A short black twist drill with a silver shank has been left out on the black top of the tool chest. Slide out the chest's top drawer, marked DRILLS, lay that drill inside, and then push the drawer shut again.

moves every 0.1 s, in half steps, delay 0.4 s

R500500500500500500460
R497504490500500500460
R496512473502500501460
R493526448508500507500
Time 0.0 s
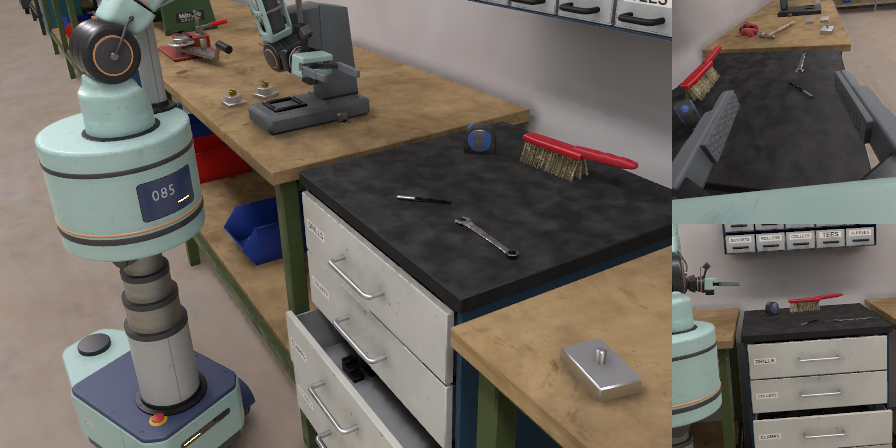C528 R496605625558507419420490441080e433512661

R489542426513498516460
R486550417521498523474
R484554416527498528500
R485552420530498532500
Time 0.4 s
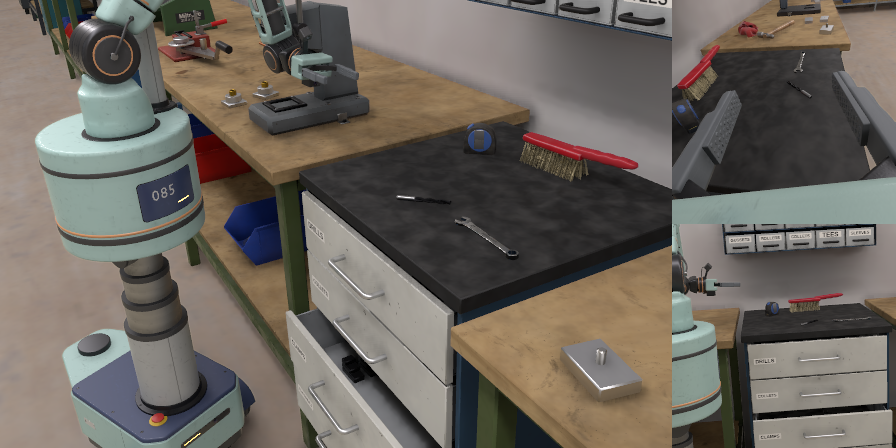C528 R496607623558508419420490441066e433513660

R484552422532500532500
R483552424532500532500
R481552423532502532500
R481550423535504531500
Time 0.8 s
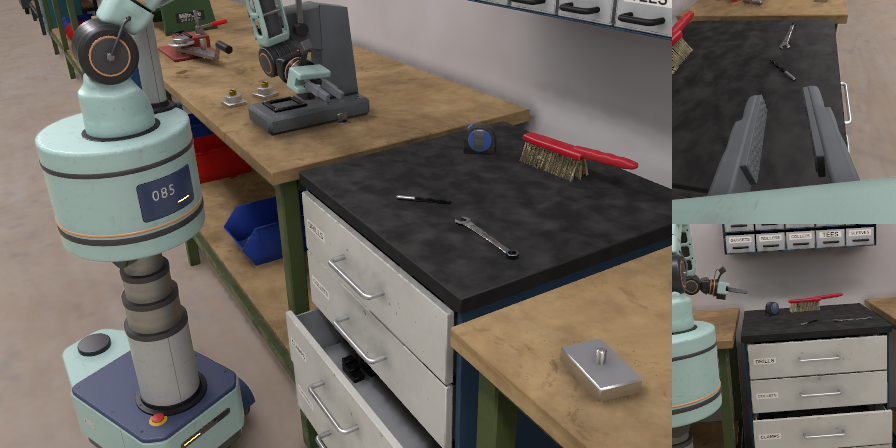C528 R494615609557526422422487439028e435510652

R480550421536506529500
R480550421537506526500
R479552418538508524500
R480554416539510522500
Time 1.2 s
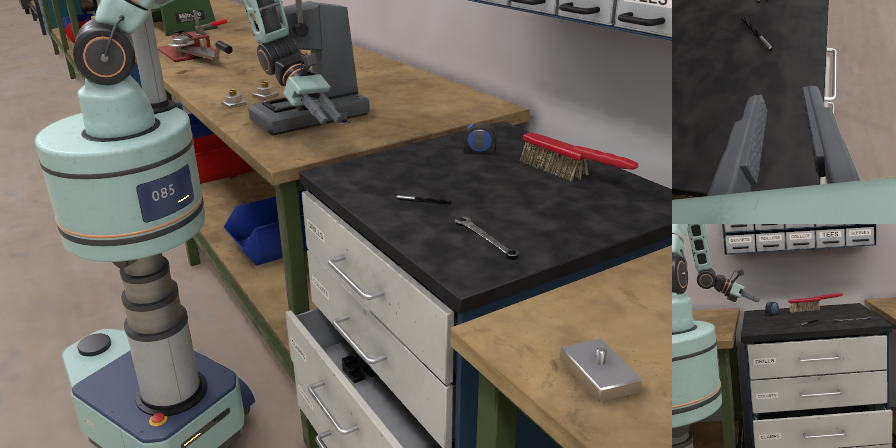C528 R491625595549551429424484437028e434504638

R480554415540510518500
R480554415542510515500
R479552412543512511500
R481552413543512505500
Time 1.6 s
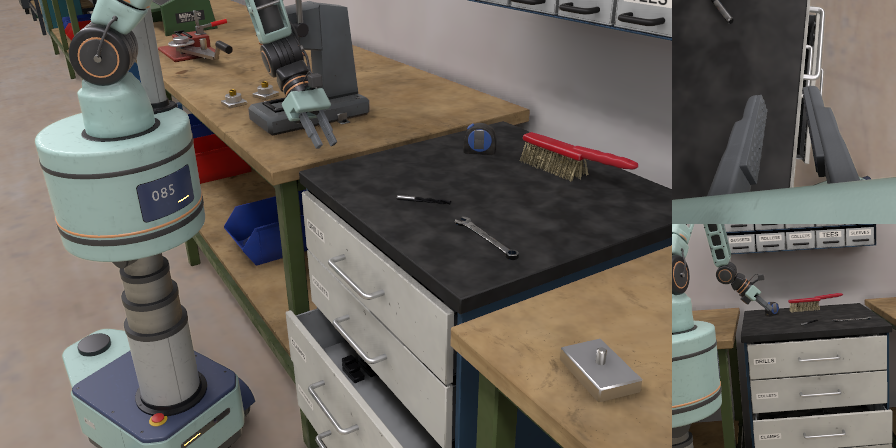C528 R487634581536572441424486437028e433502625

R485550414543512500500
R485548419541510495500
R489542426538508492500
R490538434537506489500
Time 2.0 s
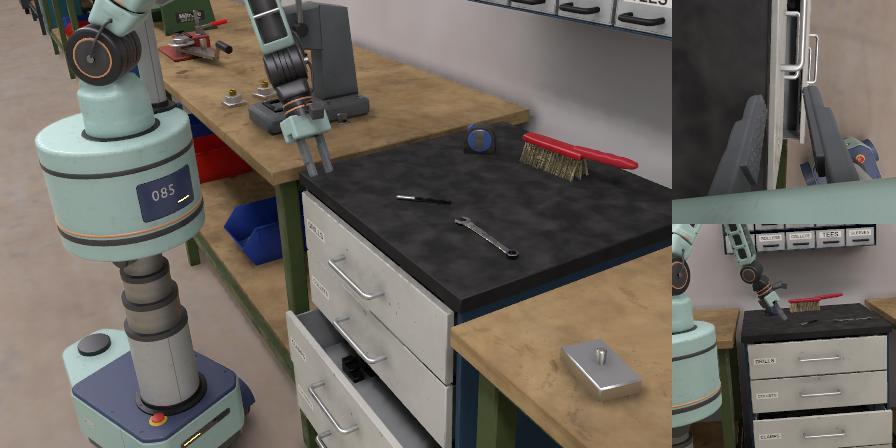C528 R484644566526588459420495440028e435504611

R495536438536506484500
R499538439535506482500
R503542439536504480500
R508546443538502476500
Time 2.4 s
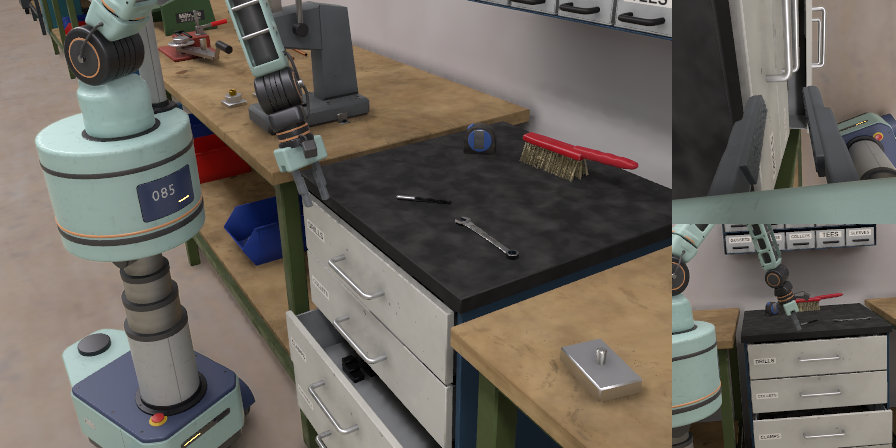C528 R481652552526594480417512445028e433509588

R516552450538500474500
R521556459536500474500
R531566471534498475500
R542574487530496478500
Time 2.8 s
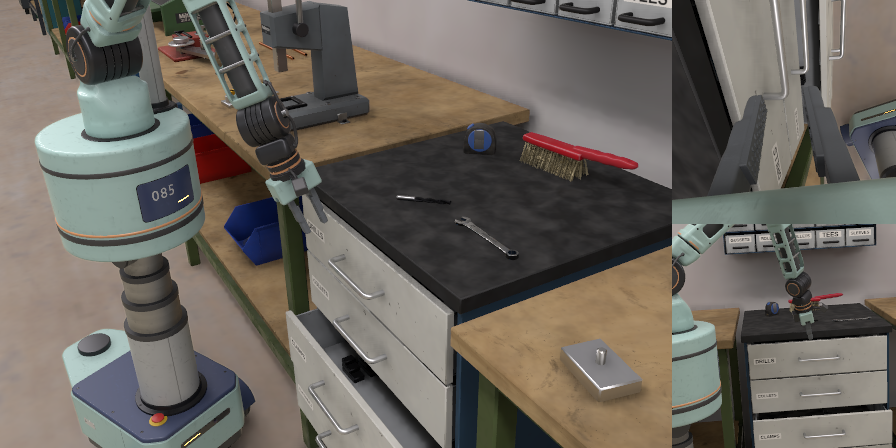C528 R481660541536593500418531453028e423517563

R541570499522496483500
R535556505
R520532508504500495500
hold
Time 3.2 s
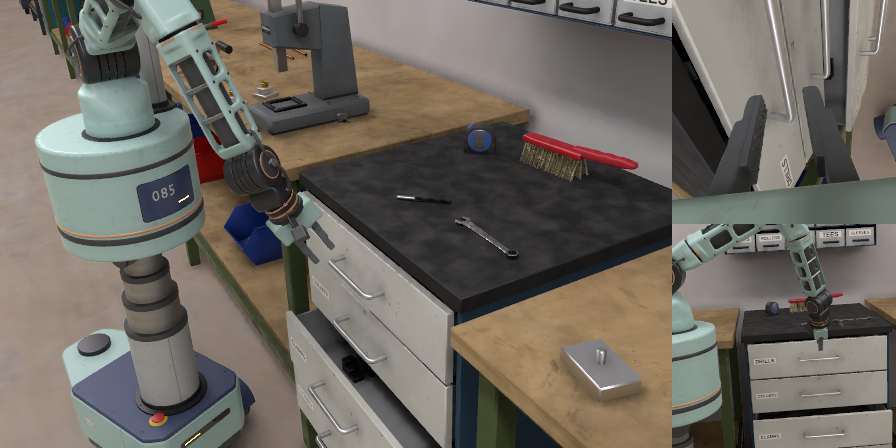C528 R485670534549585520424553461028e415533543

R502504501
hold
hold
hold
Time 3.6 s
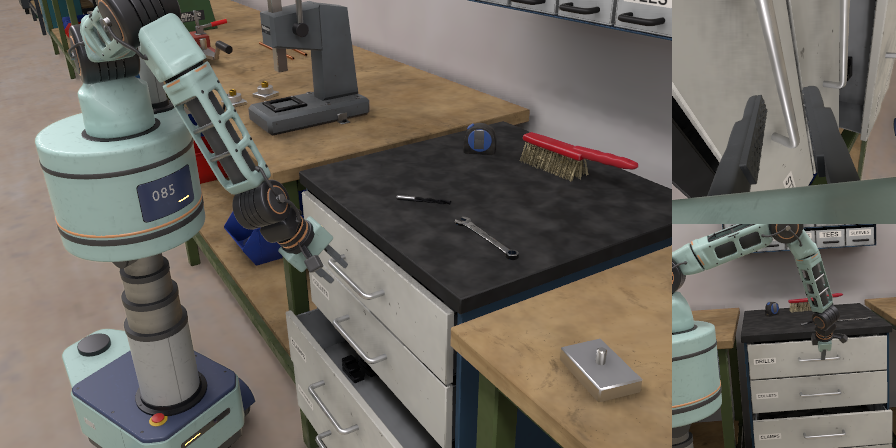C528 R491679535554580527428560465028e416548536

hold
hold
R500498504
hold
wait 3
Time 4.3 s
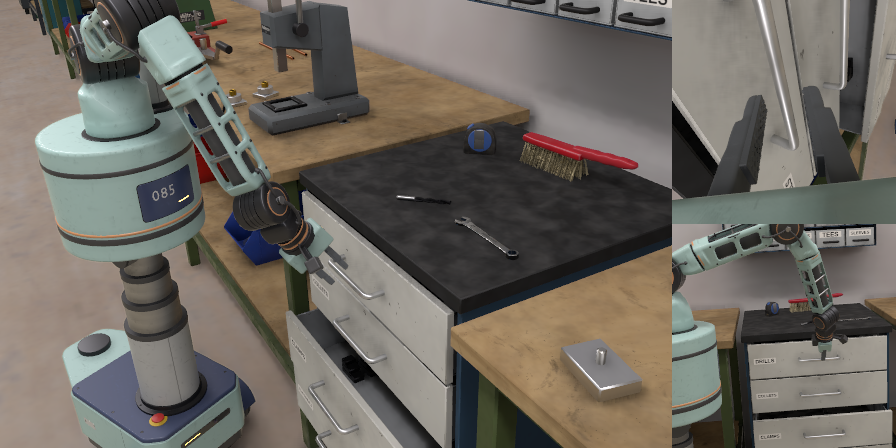C528 R491680534554580526428560465028e416549536

R507510509
R513522520
R522532526
R528538522e514542493
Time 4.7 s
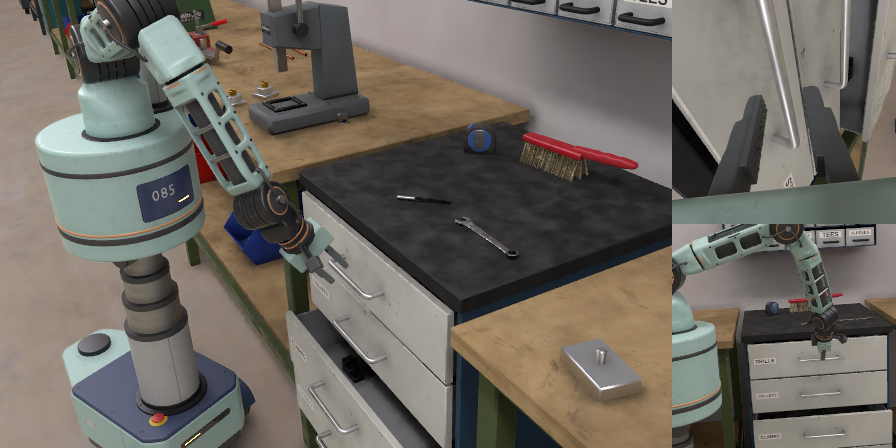C528 R491680535554580527428560465028e416549536

R527536517
R523530513
R514520508
hold
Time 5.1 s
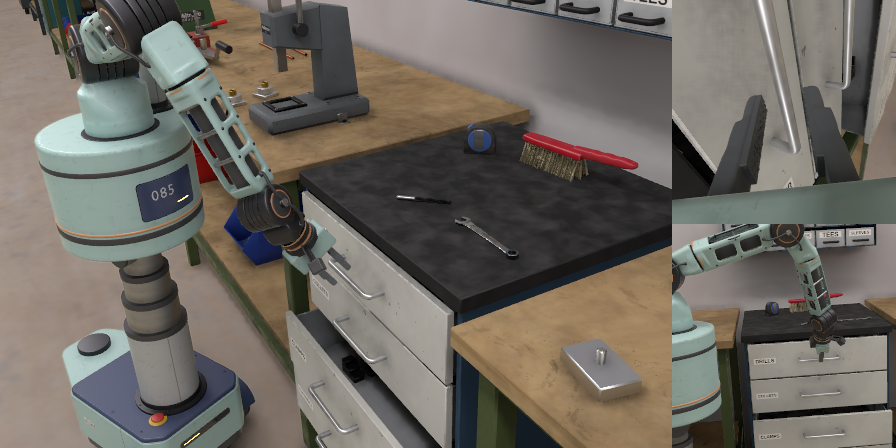C528 R493683538554580527428560465028e417552536

hold
hold
hold
hold
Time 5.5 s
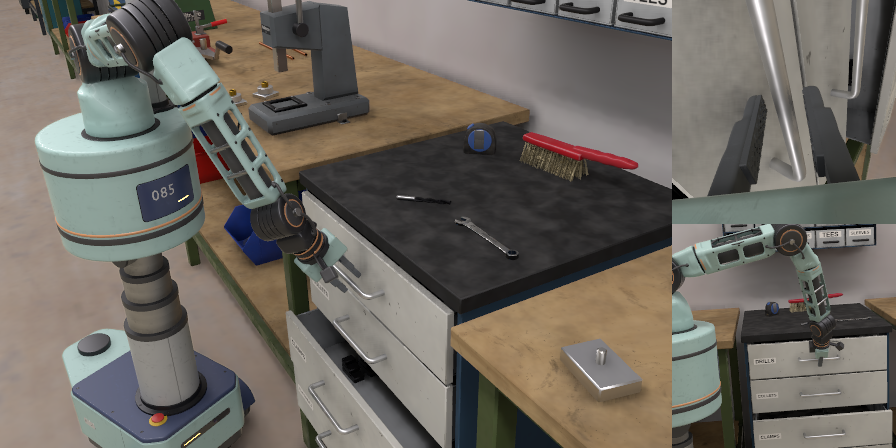C528 R497688540554580527428560465028e420558535

R496498499
hold
hold
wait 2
R500498500500500500472
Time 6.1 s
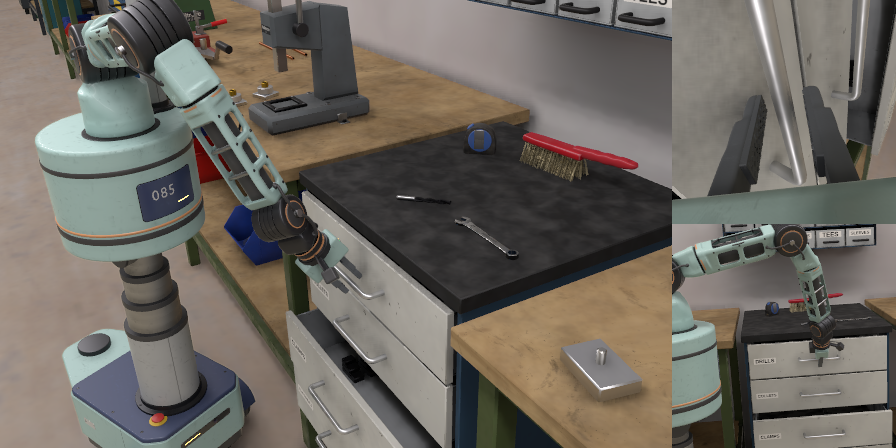C528 R497689540554580527428560465028e420558535

hold
hold
hold
hold
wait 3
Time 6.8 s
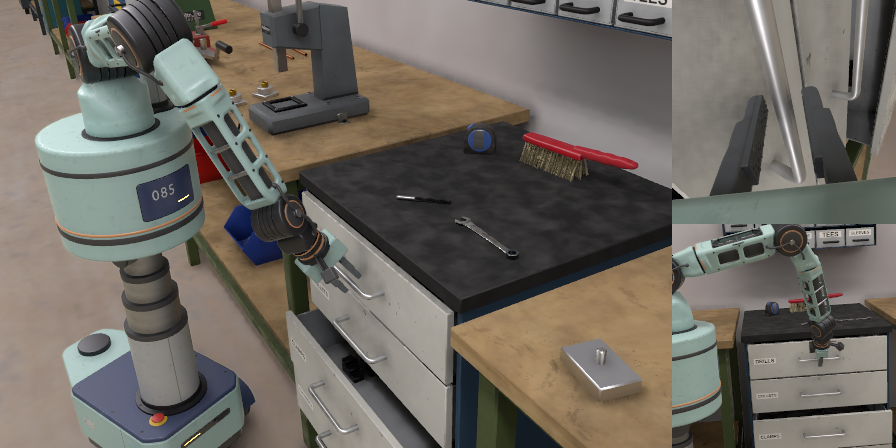C528 R497688540554580527428560465019e419558535

R493498497
R480498492
R462498482
R442498472
R421498460
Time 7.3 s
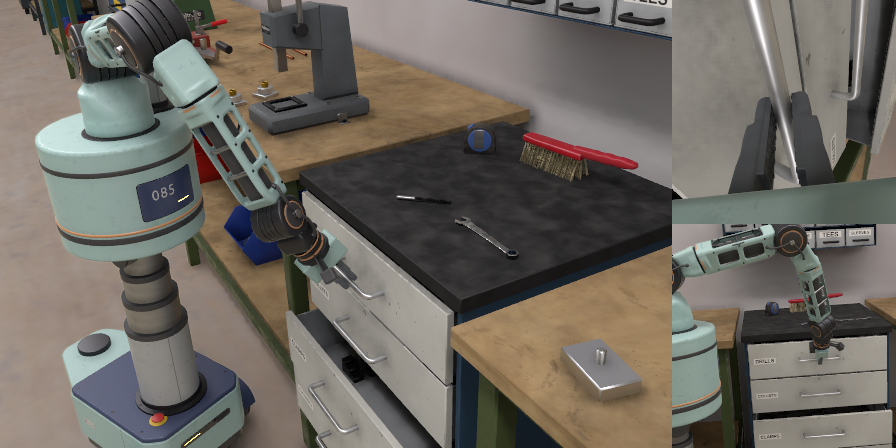C528 R497689540554580527428560465012e419558535

R406498454
R398500448
R389500444
R383500442e427488477
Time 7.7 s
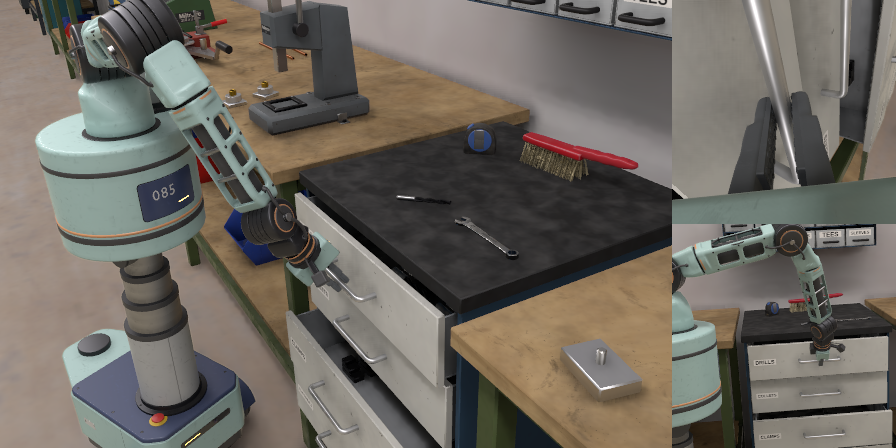C528 R491689537554580527429561465012e416558533

R384500440e426488479
R384500440e429490482
R386500441e437490485
R386500441e440490489
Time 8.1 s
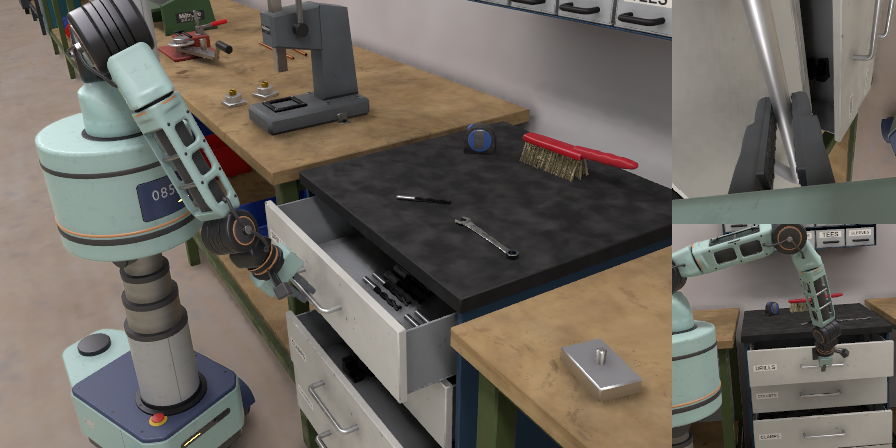C528 R474689529554579527429561465012e406556529

R386500441e442494490
R391500443e445496491
R400500449e449498492
R418500456
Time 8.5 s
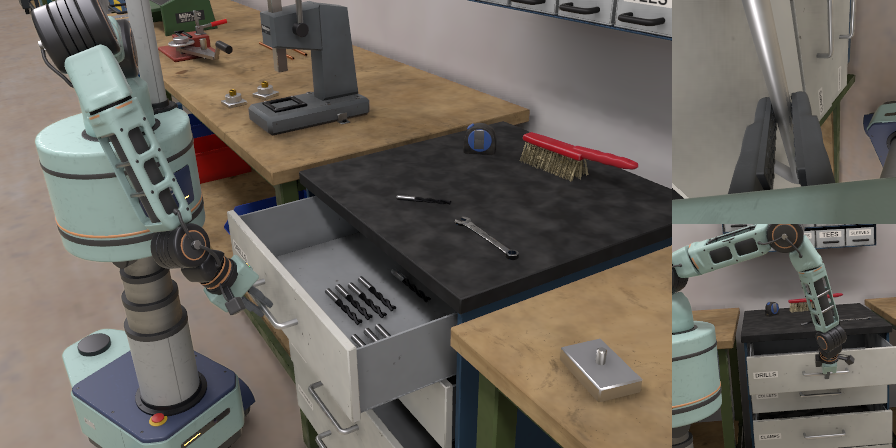C528 R455689519554579527429561465012e393554525

R438500466
R460500477
hold
hold
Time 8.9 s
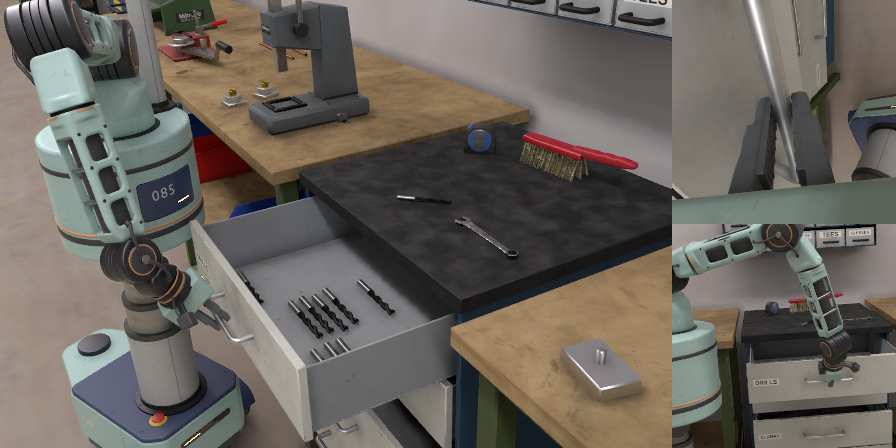C528 R437689510554579527429561465012e383554524

hold
R499500497
hold
R500500500500500500500
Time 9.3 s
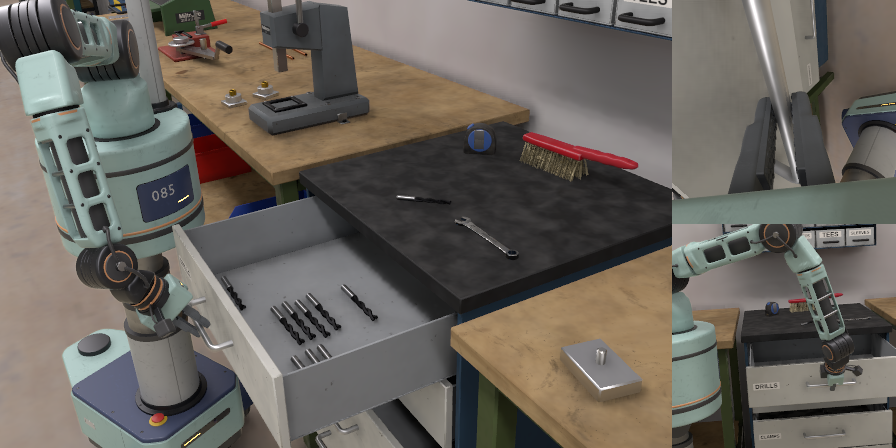C528 R430689507554579527429561465012e379554523

hold
hold
hold
R500500500500500500500
hold
hold
hold
R500500500497500501512
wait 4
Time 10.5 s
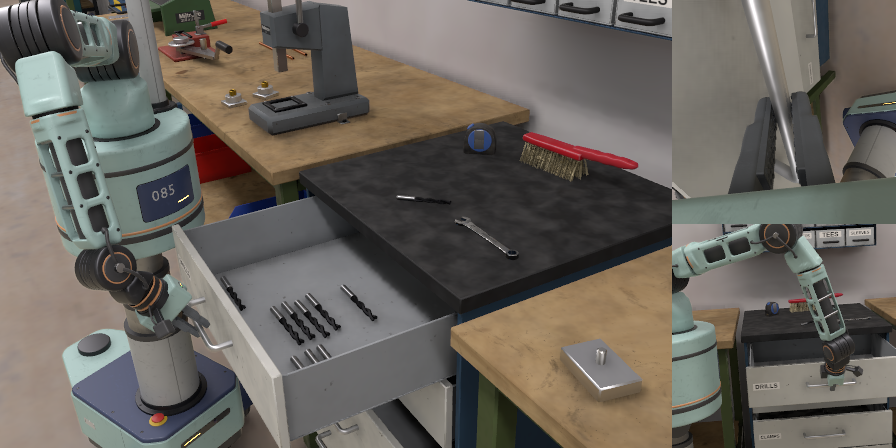C528 R430689507555579528429562465011e379554523

hold
R498494499
R490482494
R479462487497500501500
R470432484
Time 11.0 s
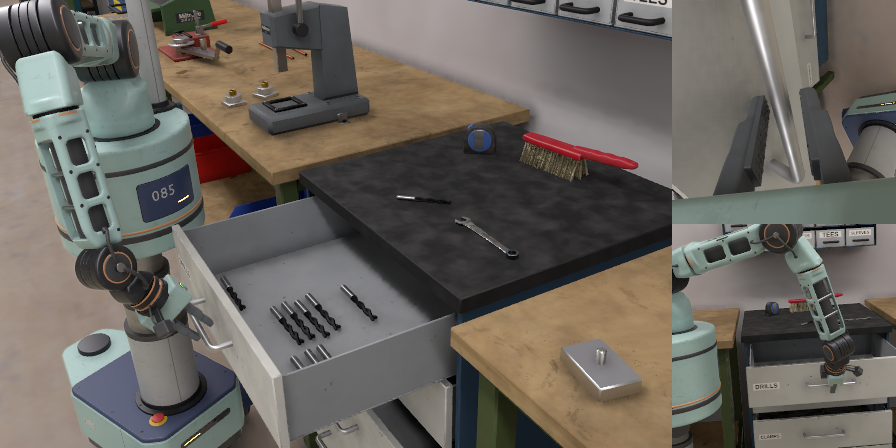C528 R430689507554579528429561465024e379554523

R469406485
R481386493496496500500
R500378504493490501500e508396551
R532386522490486503500e523400556
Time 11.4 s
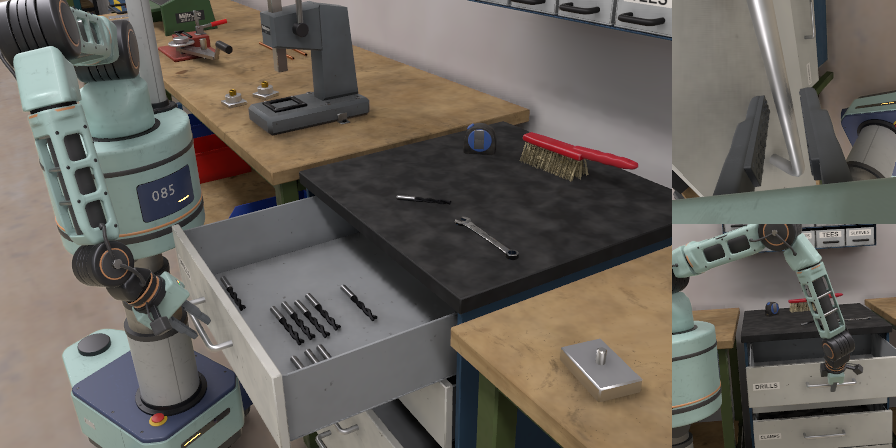C528 R428686506554579527429561465024e379552524

R559402536488484504500e534410559
R583424551486484503500
R597442558484482502500
R605458561482482501500
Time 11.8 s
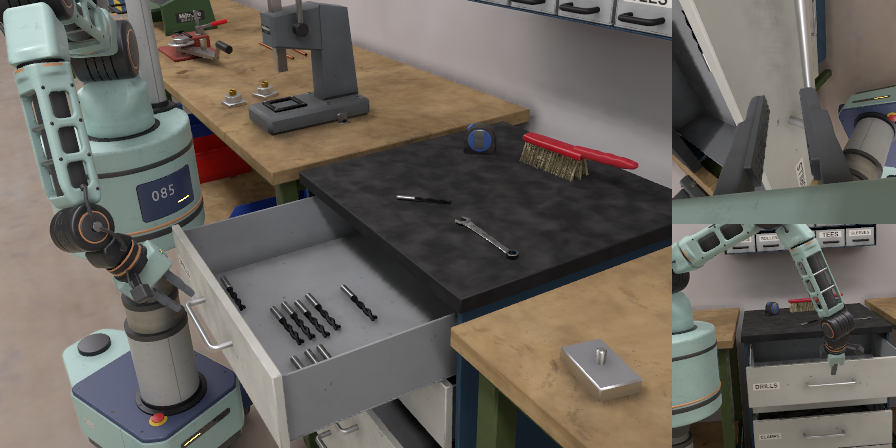C528 R425668504553581526429559461024e378536530

R608470563482482501500
R609474566481482499500
R611478566481484499500
R610478564479484498500e550478537
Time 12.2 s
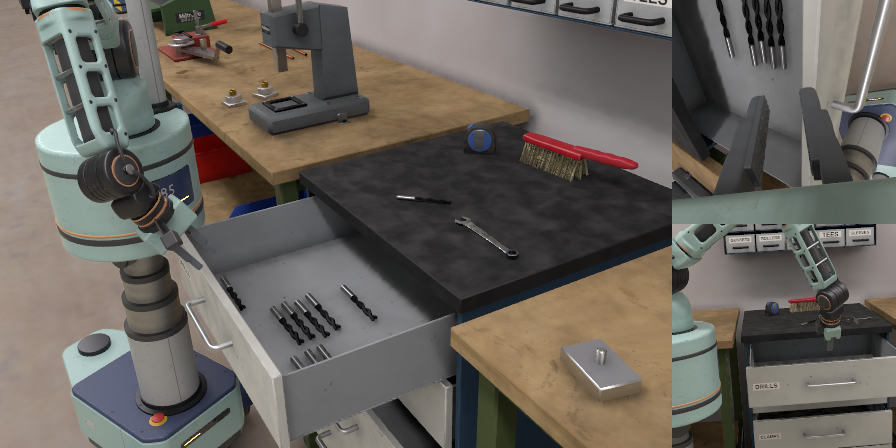C528 R437653512549584524432554450024e385522540

R610478564477484497500e550482537
R612478564475484497500e551482540
R612478564475484498500e556486544
R613478563473486498500e559488547
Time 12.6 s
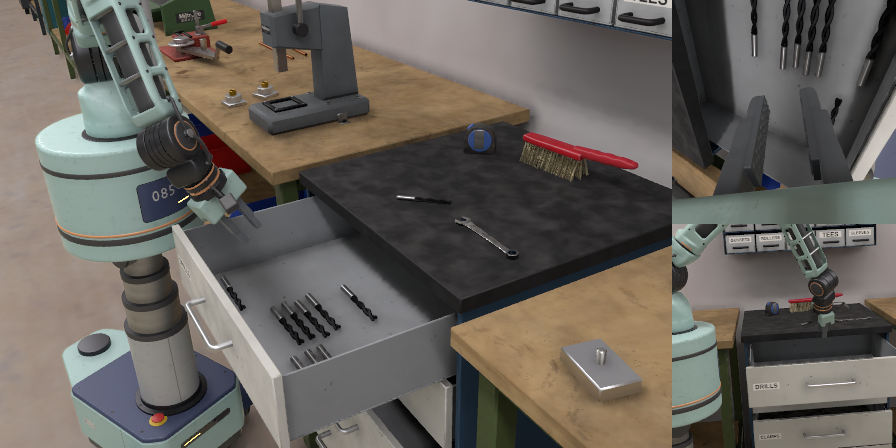C528 R457648523547586519438547437024e396516548

R614476561471486497500
R612476560470486494500
R614476561468486494500
R614478561467488495500
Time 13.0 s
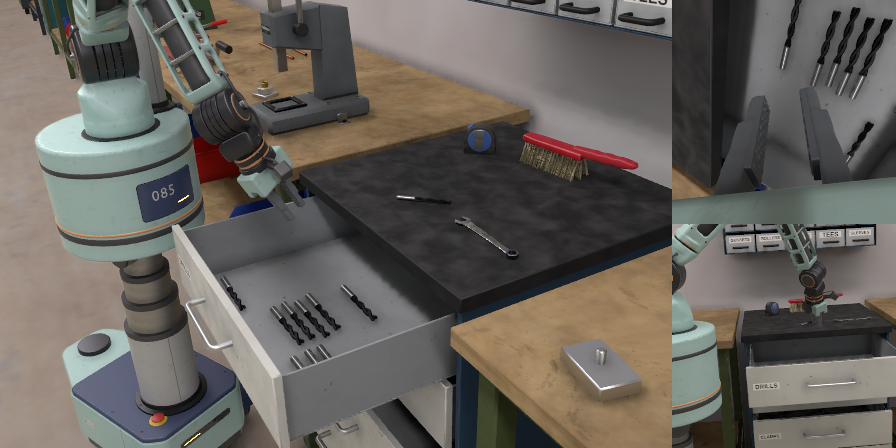C528 R476645534546588512446538425024e405513555

R614480561465488495500
R616488560465488495500
R614498554467488495500
R610512548474492496500
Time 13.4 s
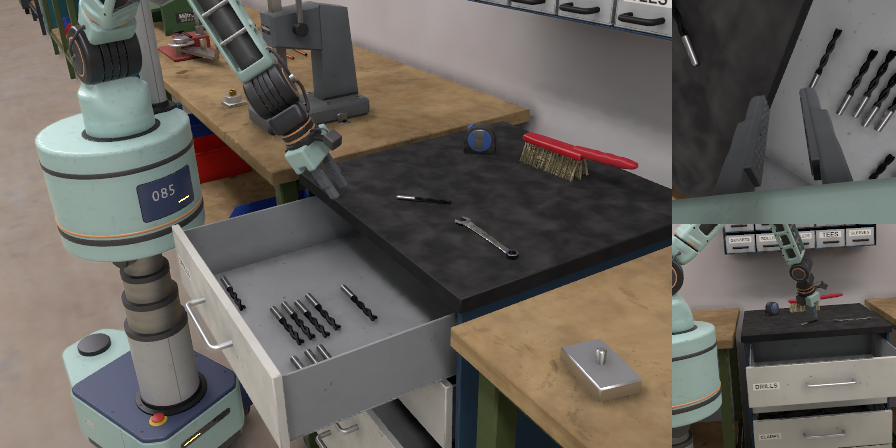C528 R496641544548588500453525415024e416511565

R601524545480494496500
R577530533
R553530519
R529520509498500499500
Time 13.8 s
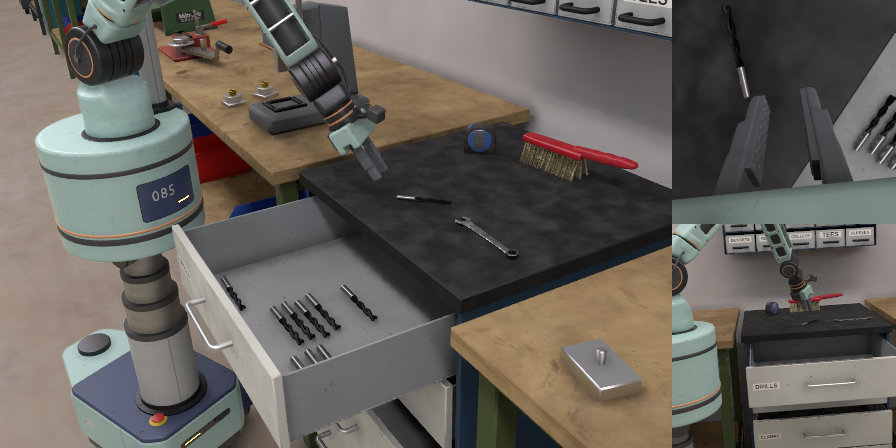C528 R516639554550585486460508409024e432512580

hold
hold
hold
R504512500500498500500
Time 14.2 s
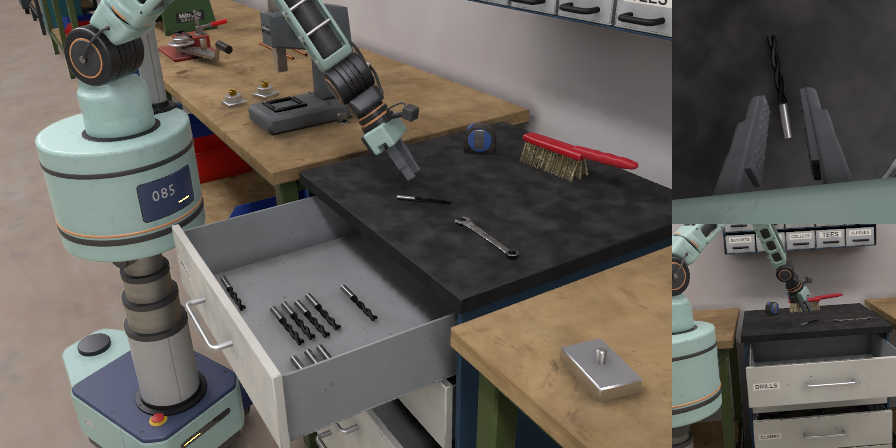C528 R532644561552583480463501407024e444519591

R512526498500496500500
R516542498500494500500
R516548498500494500500
R512544498
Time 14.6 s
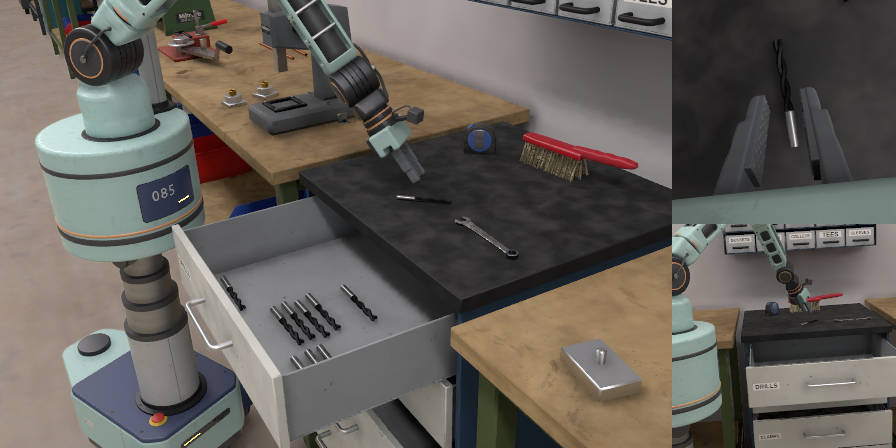C528 R533645561552583479463500407024e446521591

R509536499
R504528500
R502522501
hold
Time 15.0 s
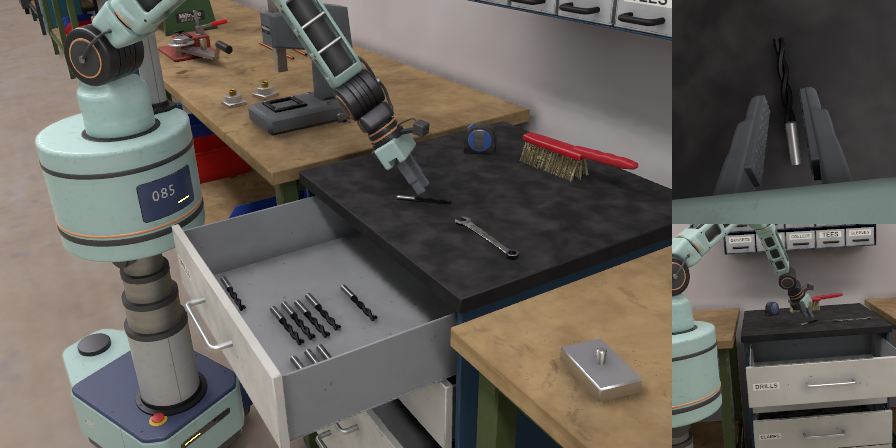C528 R536652561553583481466500406024e448526587

hold
hold
R498504499500500500490
R498504499500500500490
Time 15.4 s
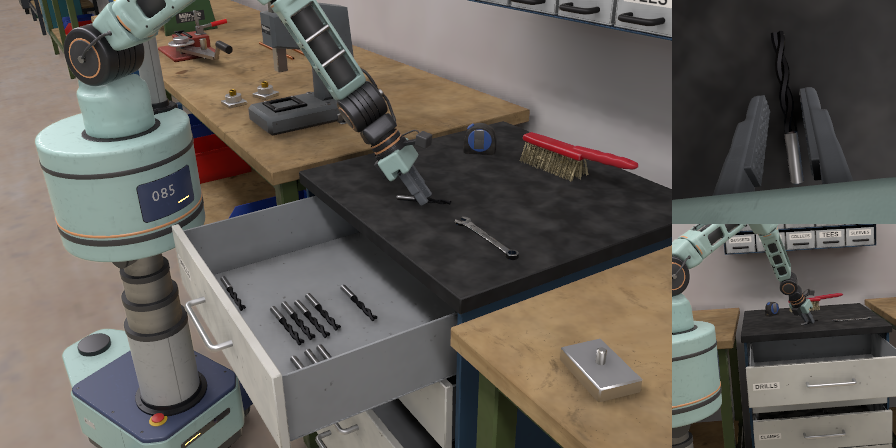C528 R537657561553583481466500406024e450531583

R498504499500500500490
hold
R502500501500500500487
hold
hold
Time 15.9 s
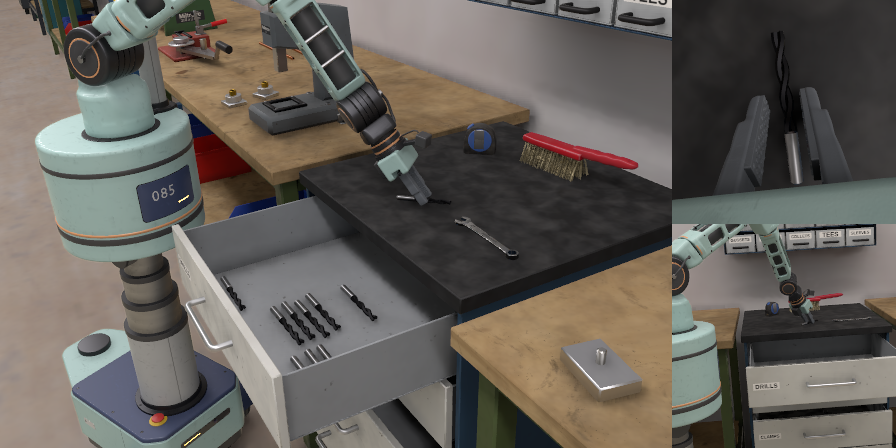C528 R537657561553583481466500406024e449531582

hold
R497492501
R496478500
R493458497
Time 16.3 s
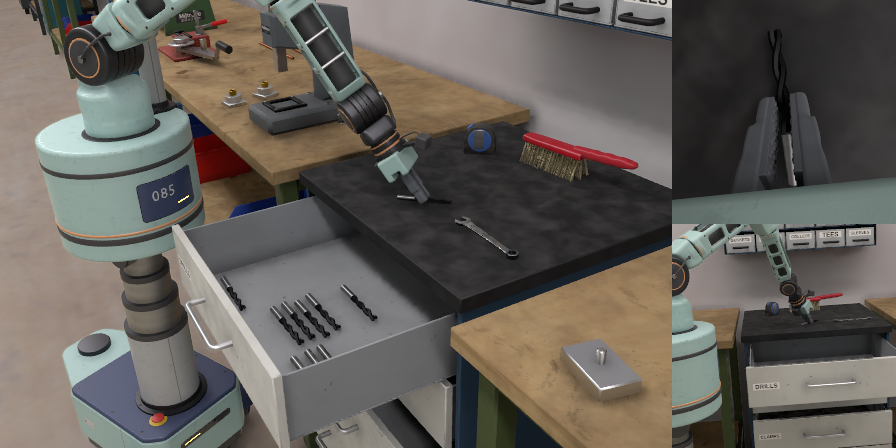C528 R537658560553583481466500406009e450531582

R488440493
R484436491
R483444493
R487462495
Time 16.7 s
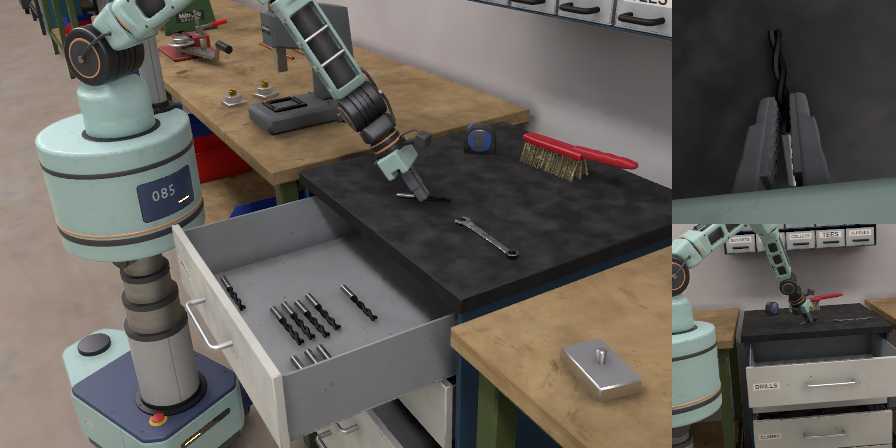C528 R536656561553583481466500406009e449531583

hold
hold
R498498499
hold
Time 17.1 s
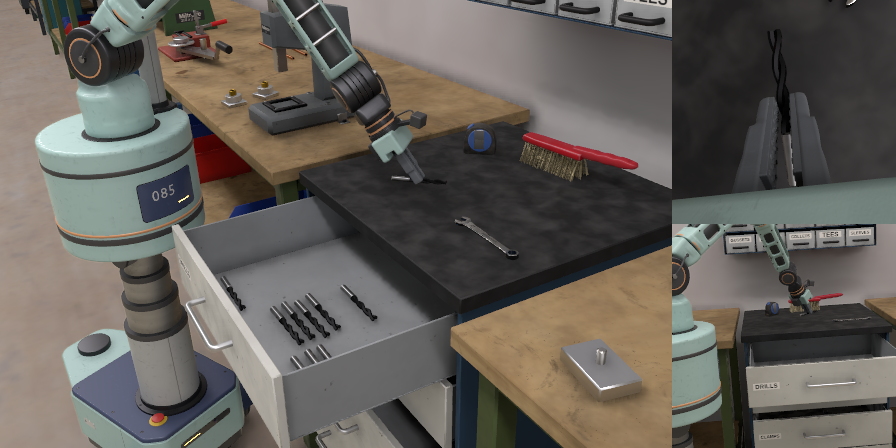C528 R534646559553583481466500406009e446523587

hold
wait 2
R502498501
hold
hold
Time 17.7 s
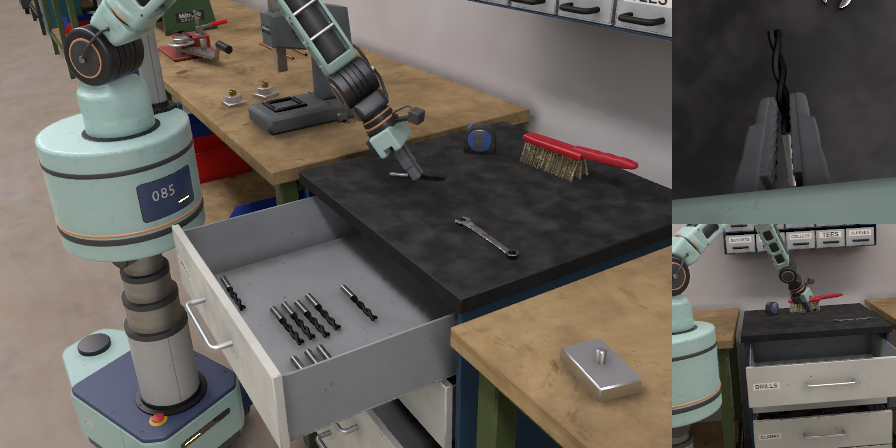C528 R533644559553583481466500406009e445521588

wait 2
R478500500504498501500
R457500500507496503500
R436500504519490507500
R425500509528484511500
R422502512536480512500e447486433
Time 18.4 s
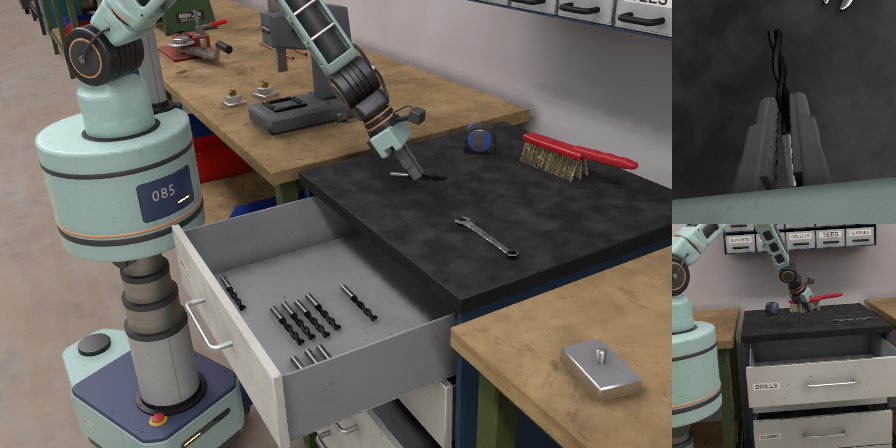C528 R534644559553583481466500406009e445521589

R422502512538478513500
R418500510540476512500
R412498514541474510500
R400496514540474507500
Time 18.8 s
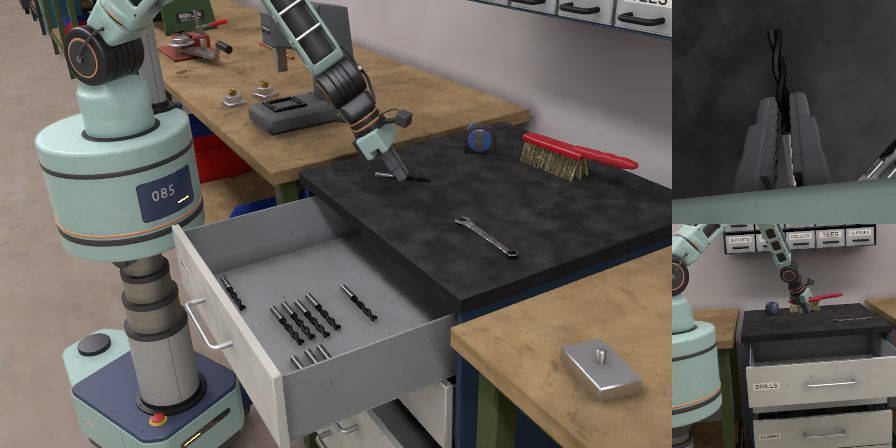C528 R524644560550586491471507405009e438518581

R388496511537474504500
R377500506528472500500
R371508504517474494500
R373526499501476487500e414504431
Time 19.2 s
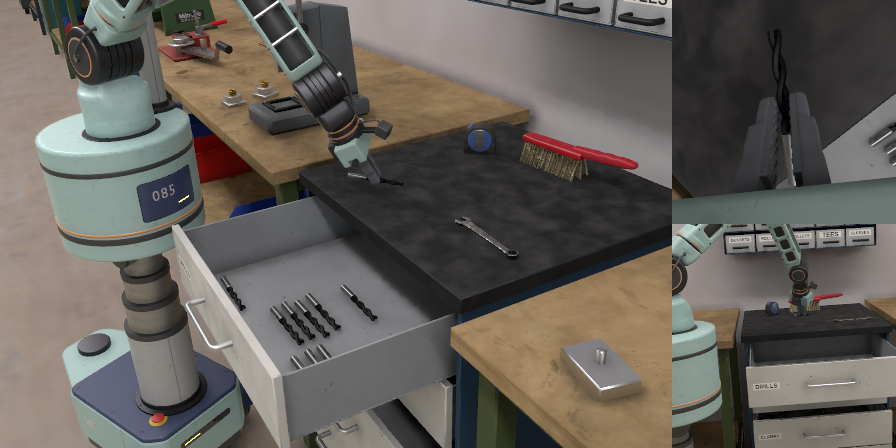C528 R511645562544588518483528405009e430517570

R384550494488480482500e407520421
R411572492476484480500e407546409
R436586494468488478500e401578393
R463590491461490480500
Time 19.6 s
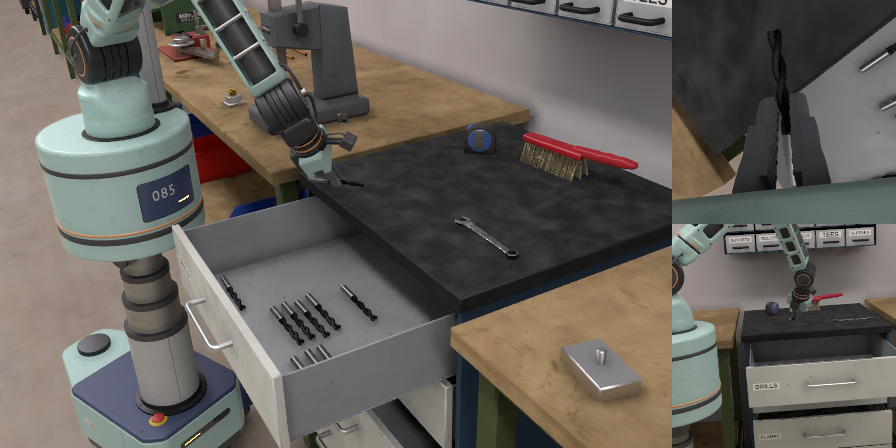C528 R490645563538583540498544410009e418516559

R478588491458490481500
R491588490460492482500e394668395
R500594489462494482500e403690409
R506608491473498487500e424700433
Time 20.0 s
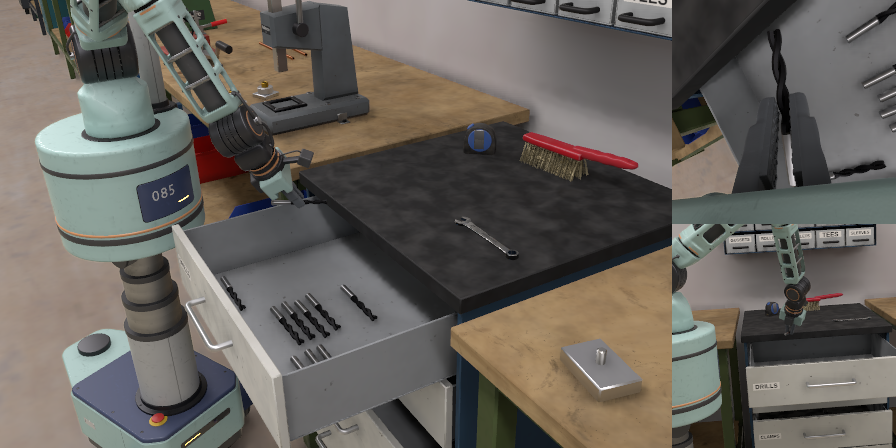C528 R473656562544583534512533406009e401523543

R504618495484500491500e444694456
R501618498e464666477
R498604499
R497580501e479602498
